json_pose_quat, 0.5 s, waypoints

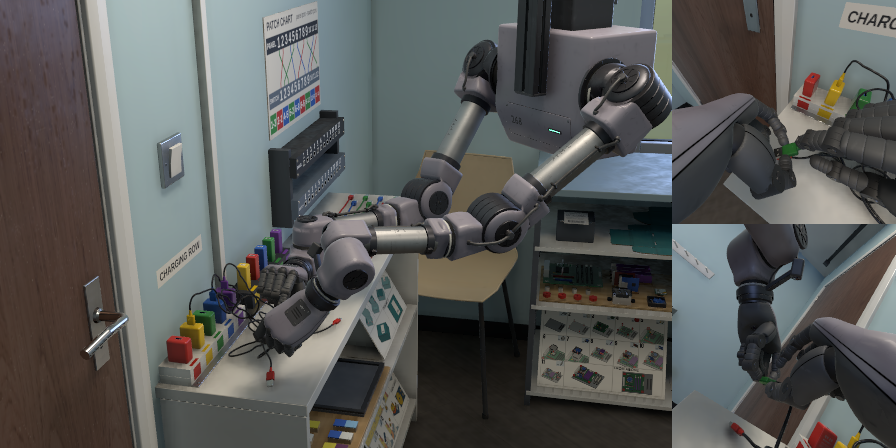R 695 33 112, 59 60 -55, 34 43 84, 7, tips 21 28 125, 22 66 125, 5 34 76, -11 32 67, -26 33 61. L 711 64 81, -7 -56 -82, -98 -10 15, 5, tips 15 -31 108, 22 -56 109, 5 -44 66, -12 -42 59, -27 -39 54. Base. Camera 1202 1315 785, -41 -84 -34, -89 45 -3
{"right": {"position": [0.695, 0.033, 0.112], "rotation": [0.193, 0.306, 0.824, 0.436], "gripper": 0.007, "thumb": [0.021, 0.028, 0.125], "index": [0.022, 0.066, 0.125], "middle": [0.005, 0.034, 0.076], "ring": [-0.011, 0.032, 0.067], "little": [-0.026, 0.033, 0.061]}, "left": {"position": [0.711, 0.064, 0.081], "rotation": [0.247, 0.724, -0.623, 0.165], "gripper": 0.005, "thumb": [0.015, -0.031, 0.108], "index": [0.022, -0.056, 0.109], "middle": [0.005, -0.044, 0.066], "ring": [-0.012, -0.042, 0.059], "little": [-0.027, -0.039, 0.054]}, "base": [0.000, 0.000, 0.000]}

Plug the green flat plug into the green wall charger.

{"right": {"position": [0.710, 0.048, 0.098], "rotation": [0.192, 0.311, 0.821, 0.437], "gripper": 0.008, "thumb": [0.022, 0.027, 0.124], "middle": [0.005, 0.034, 0.077], "ring": [-0.010, 0.032, 0.068]}, "left": {"position": [0.712, 0.063, 0.081], "rotation": [0.248, 0.724, -0.621, 0.172], "gripper": 0.000, "thumb": [0.016, -0.034, 0.107], "index": [0.022, -0.053, 0.107], "little": [-0.028, -0.039, 0.054]}}
